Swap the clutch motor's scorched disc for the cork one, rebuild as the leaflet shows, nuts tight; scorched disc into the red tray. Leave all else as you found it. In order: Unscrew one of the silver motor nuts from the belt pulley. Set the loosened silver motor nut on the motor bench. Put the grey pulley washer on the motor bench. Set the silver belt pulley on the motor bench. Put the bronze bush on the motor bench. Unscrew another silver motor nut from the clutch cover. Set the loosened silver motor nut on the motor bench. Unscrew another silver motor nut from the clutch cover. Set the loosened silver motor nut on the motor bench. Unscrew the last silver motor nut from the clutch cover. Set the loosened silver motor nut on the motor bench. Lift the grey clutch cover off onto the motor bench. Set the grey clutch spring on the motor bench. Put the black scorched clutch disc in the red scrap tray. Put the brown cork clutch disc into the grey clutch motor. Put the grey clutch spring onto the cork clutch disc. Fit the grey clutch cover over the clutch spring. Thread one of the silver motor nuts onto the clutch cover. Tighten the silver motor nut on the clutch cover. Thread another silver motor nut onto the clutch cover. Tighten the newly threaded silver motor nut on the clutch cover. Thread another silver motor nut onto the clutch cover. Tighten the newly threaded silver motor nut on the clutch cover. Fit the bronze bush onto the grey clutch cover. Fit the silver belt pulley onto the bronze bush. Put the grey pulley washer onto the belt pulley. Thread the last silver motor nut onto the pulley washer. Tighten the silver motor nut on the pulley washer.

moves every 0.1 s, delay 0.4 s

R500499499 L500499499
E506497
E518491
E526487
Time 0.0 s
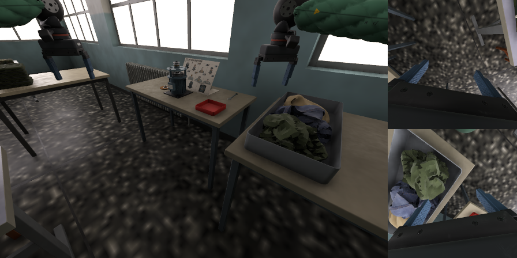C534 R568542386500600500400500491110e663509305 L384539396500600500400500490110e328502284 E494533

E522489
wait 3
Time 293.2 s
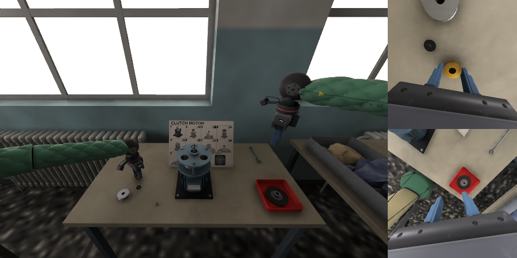C531 R580587370500600500565500576047e677533288 L415673403500600500424500565042e333573317 E500530

hold
hold
hold
hold
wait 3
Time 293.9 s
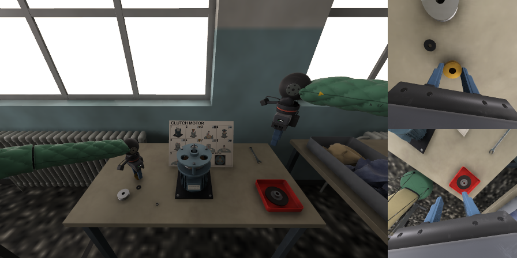C531 R580587370500600500565500576047e677533288 L415673403500600500424500565041e333573317 E500530

L500485499
L500471499
L500462499500501500500
L501458498500503500500e500485502
L501456498500504500500e501483503
L504457498500505500500e501487502
L507458498500505500500e503488504
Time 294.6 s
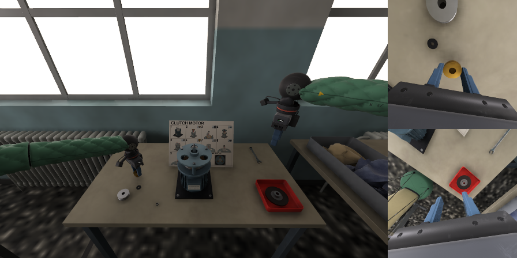C531 R580587370500600500565500576047e677533288 L415667403500600500424500565041e332571316 E500530

L510459498500505500500e505487507
L513460498500505500500e507487510
L516461498500505500500e509487511
L520461497500506500500
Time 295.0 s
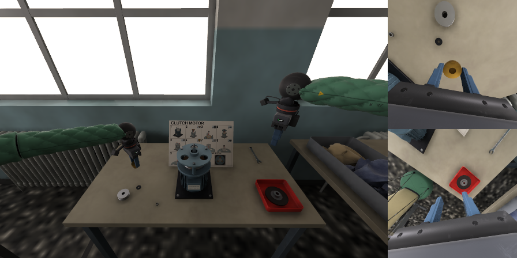C531 R580587370500600500565500576047e677534288 L416647403500600500428500570041e330565314 E500530

L523464496499506500500
L525467496500505500500
L528469495500505500500
L531471495500505500500e520489521
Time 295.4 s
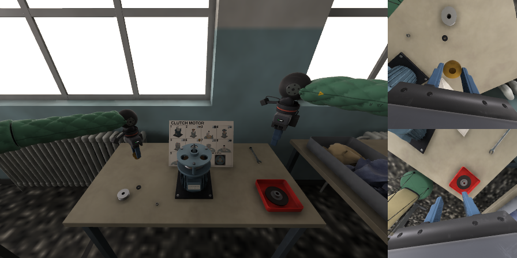C531 R580587370500600500565500576047e677533288 L423629402500600501434500575041e331557315 E500530

L532473495500505500500e519488520
L535476495500505500500e522490522
L536478495500505500500e524492523
L537481494500506500500e525494523
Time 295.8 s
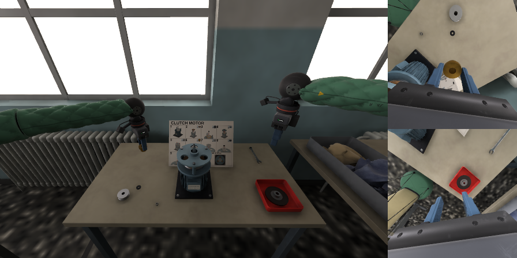C531 R580587370500600500565500576047e677533288 L434616401500600500440500580041e335552320 E500530

L538482494500506499500e526495523
L538485494500505499500e528494523
L537487494500505500500
L539487494500506500500
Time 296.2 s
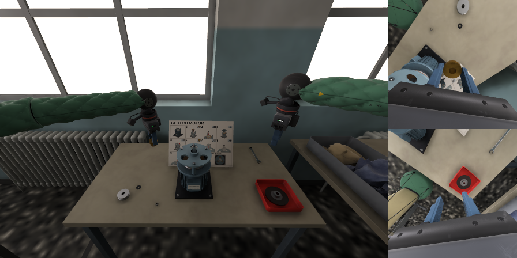C531 R580587370500600500565500576047e676533288 L450606399500600500447500585041e343547328 E500530

L539489494500505500500
L539490494500505499500e533497522
L540490494500505499500e533496521
L539491494500505500500e535498521
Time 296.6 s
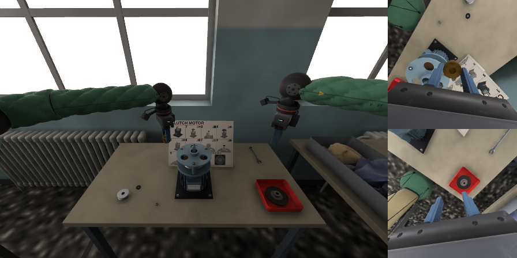C531 R580587370500600500565500576047e676533288 L467600396500600500454500589041e353543337 E500530

L538495494500505500500e535501520
L531501495501505499500e530502516
L523506495501504499500
L510504497500502500500
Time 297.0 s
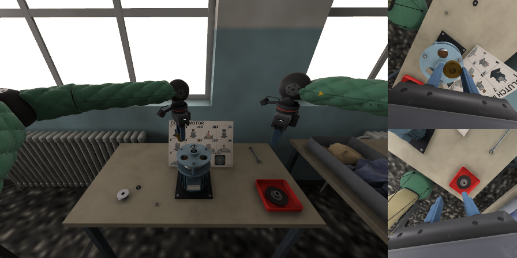C531 R579587370500600500565500576047e676533288 L485597394500600500461500592041e366540345 E500530

L502500498
hold
hold
hold
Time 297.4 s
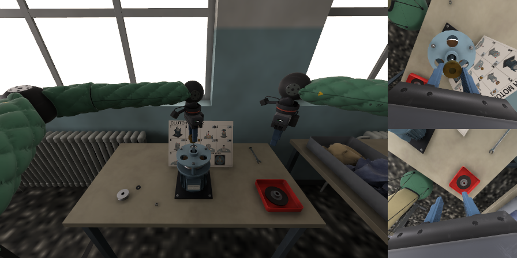C531 R579587370500600500565500576047e676533288 L497598392500600500468500595041e376540351 E500530

hold
L499500500
L500502500
L500505499
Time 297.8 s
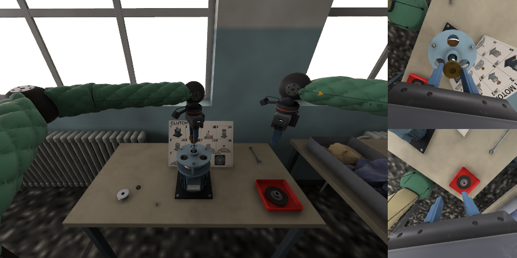C531 R579587370500600500565500576047e676533288 L498598392500600500468500595041e378540351 E500530

L499509498
L498514499
L499519499
L499526499
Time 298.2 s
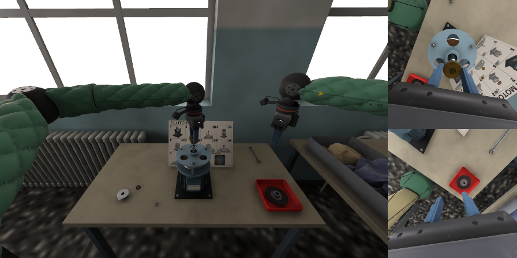C531 R579587370500600500565500576047e676533288 L498600393500600500468500595041e378541351 E500530

L499529499e505516504
L499522499
L500513498
hold
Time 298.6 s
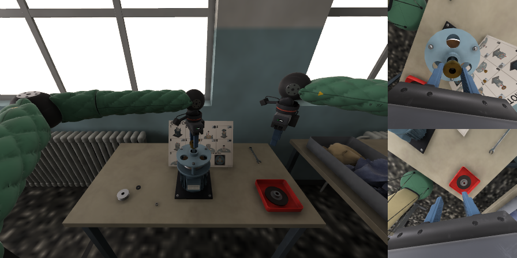C531 R579587370500600500565500576047e676533288 L498608393500600500468500595042e378545352 E500530

L499499499
hold
hold
L499499499500500500513
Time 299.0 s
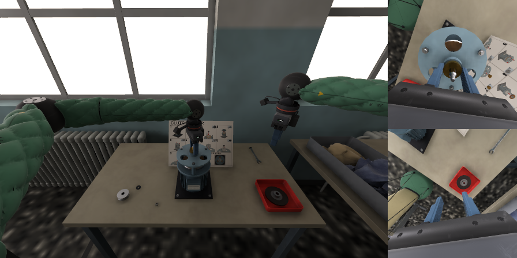C531 R579587370500600500565500576047e676533288 L498617392500600500468500595042e378549352 E500530

hold
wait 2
L499492499
L499479499
L499469499
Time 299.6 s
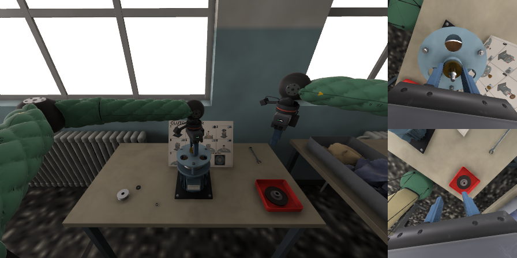C531 R579587370500600500565500576047e676533288 L498617392500600500468500595053e378549353 E500530

L498464498500499500500
L488467496500497499518e493487495
L471476493500495500500e479490488
L454490489500493500500e466499481
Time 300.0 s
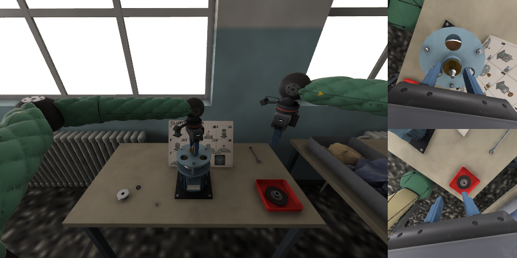C531 R579587370500600500565500576047e676533288 L498613393500600500468500595054e378548352 E500530

L442501487500492500500e455506474
L438509486500493500500e453509470
L438512486500493500500e455512468
L439513486500493500500e456512465
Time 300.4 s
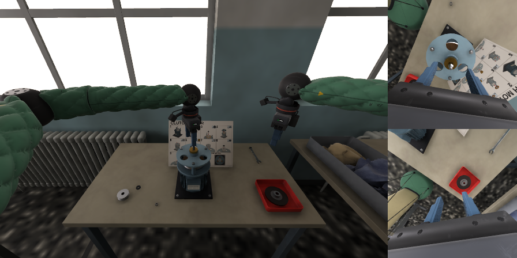C531 R579587370500600500565500576047e675533288 L492600391500600500464500593073e372541349 E500530

L440515486499493500500
L439519486499492500500
L440523487500492501500
L443527487500493501500e468514462
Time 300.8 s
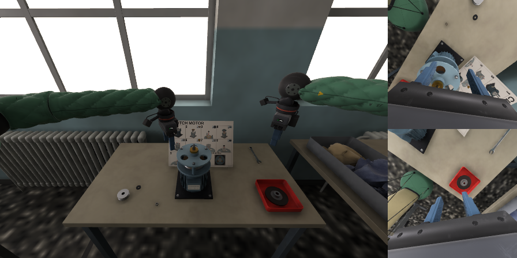C531 R579587370500600500565500576047e676533288 L466603386500600501453500588072e351544334 E500530

L445530487500493500500e472512462
Re496499507 L447536488500493500500
L453541490500493500500
L460546491500493500500
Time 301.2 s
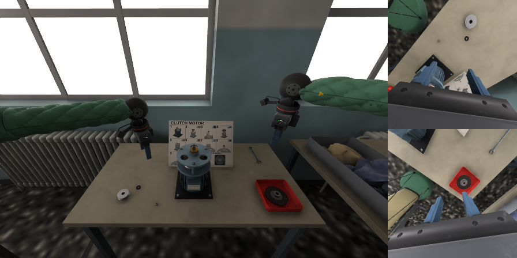C531 R580587370500600500565500576047e677533288 L440612381500600500443500582072e331550316 E500530

L467553492500493501500
L475557494500493501500
L484559496500493500500
L491554497501495500500e503517505
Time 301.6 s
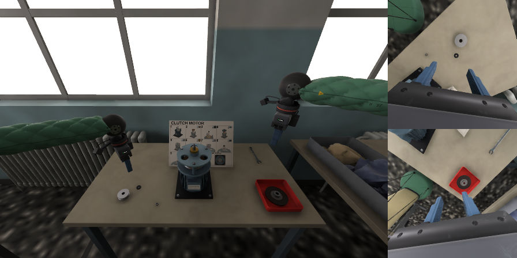C531 R580587370500600500565500576047e677533289 L417629376501600500435500576072e319556298 E500530

L496541498501498500500
L500525498
L501509499
L501500499
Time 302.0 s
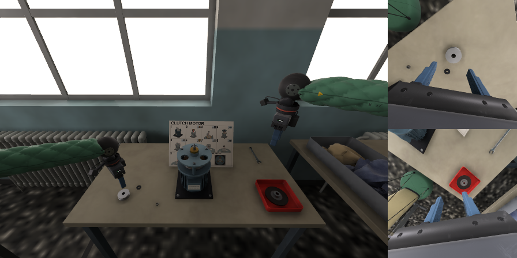C531 R580587371500600500565500576047e677533289 L406654374500600499427501568072e316565292 E500530

hold
hold
hold
hold
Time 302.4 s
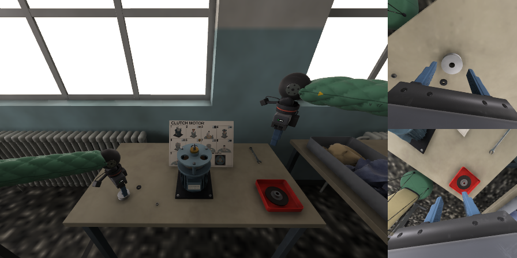C531 R580587370500600500565500576047e677533289 L405666374500600500426500567072e316569293 E500530

L500499500
hold
L501499499
hold
hold
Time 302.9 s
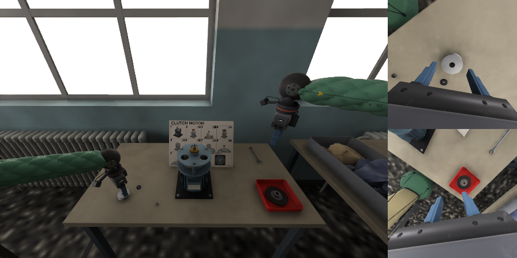C531 R580587370500600500565500576047e677533289 L405666374500600500426500567072e316569293 E500530

L500508499
L500517499
L501520499
L501517499
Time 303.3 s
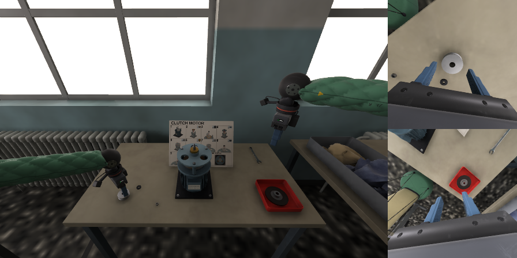C531 R580587370500600500565500576047e677533289 L405666374500600500426500567072e317569293 E500530

L501512499
L500504499500500500460
L500500499500500500460
L500499499500500500460
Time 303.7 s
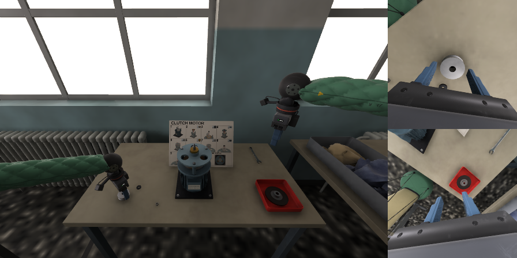C531 R580587370500600500565500576047e677533289 L405674374500600500426500567072e317571295 E500530

L501499499500500500460
L501499499500500500490
L500499499500500500490
L500499499500500500490
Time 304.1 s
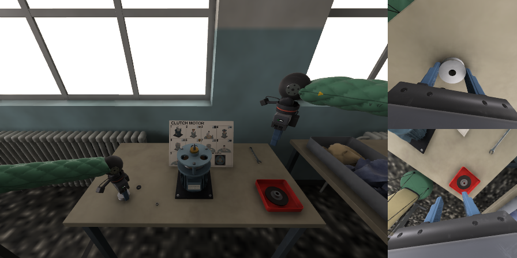C531 R580587370500600500565500576047e677533289 L405676374500600500426500567058e318573295 E500530

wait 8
L500485499e501494503
L500469499e498488499
L501451499501502500500e496485495
L502440499500505500500e496483495
L507435501500506500500e500480502
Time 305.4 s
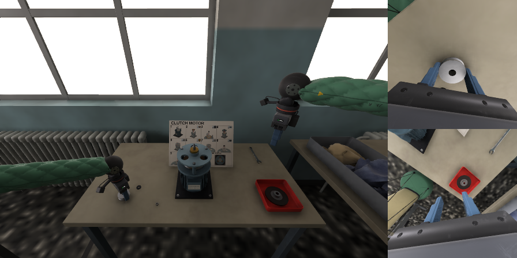C531 R580587370500600500565500576047e677533289 L405676374500600500426500567057e318573295 E500530

L515437502500506500500
L524438504499507501500
L532443506499507500500
L540450508500507500500e519482534
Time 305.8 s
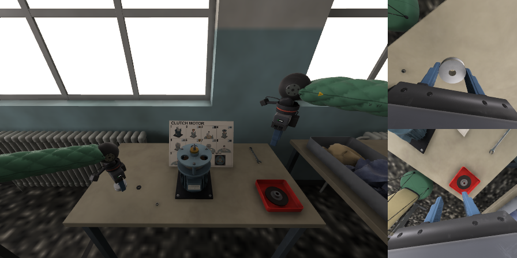C531 R580587370500600500565500576047e677533289 L406654374501600500429500570057e316566292 E500530

L545454509500507500500e526480541
L550461510500507500500
L555465511500507500500
L557469512500507500500
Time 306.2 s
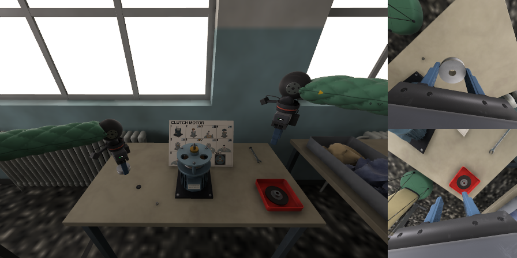C531 R580586371500600500565500576047e677533289 L417628376500600500436500577057e318557297 E500530

L558475511500507500500e541489547
L559479511500507500500e546489547
L560482511500507499500e550489545
L562485512501507499500e553491543
